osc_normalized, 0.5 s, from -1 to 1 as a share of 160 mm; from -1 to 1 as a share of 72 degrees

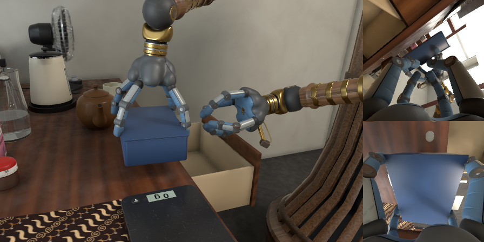R 819 -28 325, 12 2 -99, -64 77 -7, 195, tips 0 -117 172, 111 6 174, 6 111 174, -109 -7 175. L 650 -1 326, 99 -1 -13, -2 98 -20, 30, tips 0 25 178, 25 -1 178, 0 -25 178, -24 2 177. Camera 989 674 611, -33 -87 -36, -94 35 2

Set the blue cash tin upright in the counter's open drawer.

[-0.339, -0.193, 0.026, 0.000, 0.007, 0.022, -0.98, 0.000, 0.000, 0.000, 0.000, 0.000, 0.000, 0.000, 0.000, 0.000, 0.000, 0.000, 0.000, -0.028, 0.725, 0.088, 0.000, 0.000, 0.152, 0.65, 0.000, 0.007, 0.003, 0.006, 0.006, 0.002, 0.001, -0.007, 0.004, 0.000, 0.000, 0.000]
